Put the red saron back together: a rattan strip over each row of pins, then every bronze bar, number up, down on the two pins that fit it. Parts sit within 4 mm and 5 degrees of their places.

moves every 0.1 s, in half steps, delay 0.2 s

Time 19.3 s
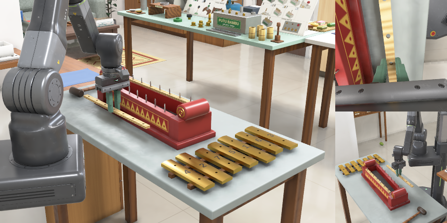C521 R453640621500600500423500436017e428501586

R560434543500506500500
R571462550500506500500
R569488548500506500500
R546514532500504500500
R521526511
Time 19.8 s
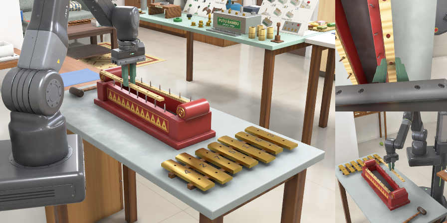C521 R468622632500600500419500441017e431497577

R504520502
hold
hold
hold
hold
R500506498500502500500
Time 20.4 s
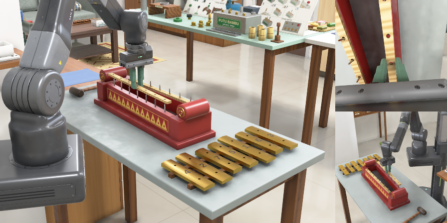C521 R472626635500600500419500442017e435501582

R500514498
R500518498
R500518498
R500520498
R500524498
R500524496
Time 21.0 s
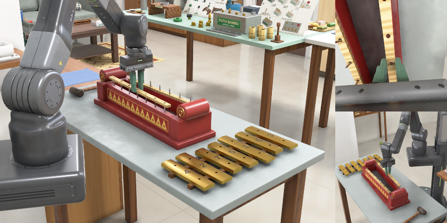C521 R472630635500600500418500442017e436503585

R500520498
R498510498
R498502498
hold
hold
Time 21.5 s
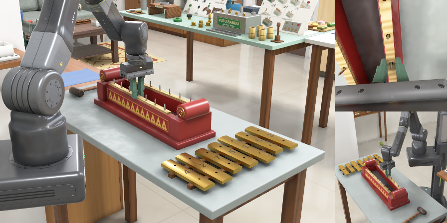C521 R472636635500600500418500442017e437505588

R500500498500500500513
hold
hold
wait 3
R500484498
R500458498
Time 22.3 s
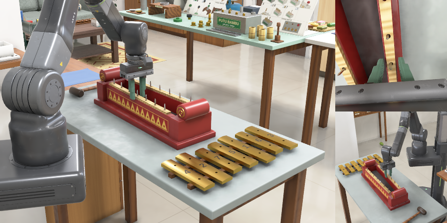C521 R472636635500600500418500442030e437505588

R511438489
R535430472
R558444455500500500504
R573472444500498500500
R581492440500498500506
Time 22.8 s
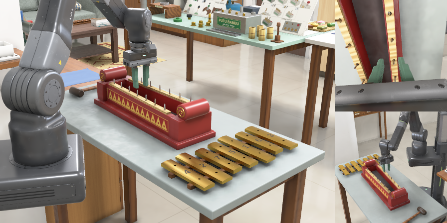C521 R478623631500600500418500442030e437500580

R583498438500498500500
R585498435500498498500
R585500433500496498500
R583500436500496500505
R583498436
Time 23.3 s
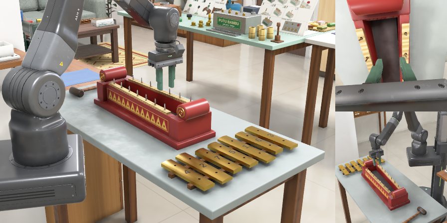C521 R500621615500600501419500441036e447498572

R583498436498498498500
R583498436
R583500436500498498504
R583498436500498500500
R583500438500498500503
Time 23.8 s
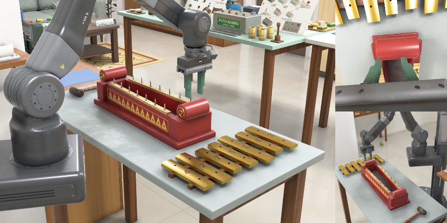C521 R523621598500600500421500439045e459501566

R583504438
R581514438500498498500
R577526438
R571544444500498498503
R562564453
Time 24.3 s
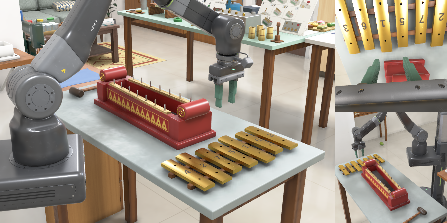C521 R546623581499600501422500437048e474507560

R544576466498498500500
R527582477
R515572487500500498500
R504554494
R498530498
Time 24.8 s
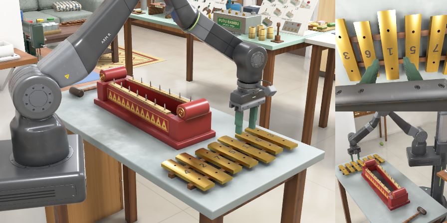C521 R559643571499600500423499436051e490521559

R498512500
hold
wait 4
R496498500
hold
hold
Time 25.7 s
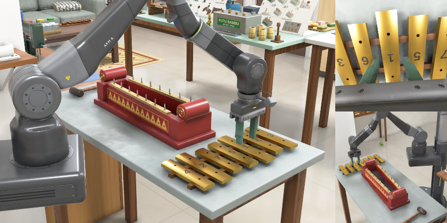C521 R560648571500600500423500436051e493526560

hold
R500516498
R500532500
R500534500
R498526500
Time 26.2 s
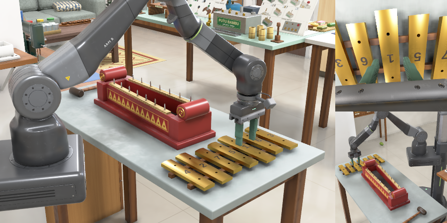C521 R559651571500600500423500436051e494526560

R498514498
R498506498
hold
R498498500500498500460
R498498500500498500460
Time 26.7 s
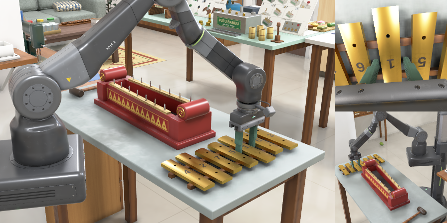C521 R559656571500600500423500436051e496530561

R498498500500500500460
hold
R498498498500500500460
R500498498500500500490
R500498498500500500490
R500498498502500498490
hold
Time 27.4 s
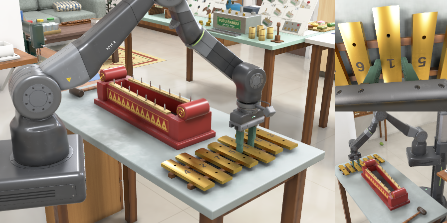C521 R559656571500600500423500436041e496530562

R498498498500500500500
hold
hold
hold
R498472498
R498442498
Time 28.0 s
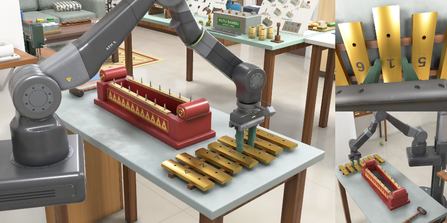C521 R559656571500600500423500436041e496530561

R500410500
R498392500
R498386502500498500500
R490390507500492500500
R469408522500474500500
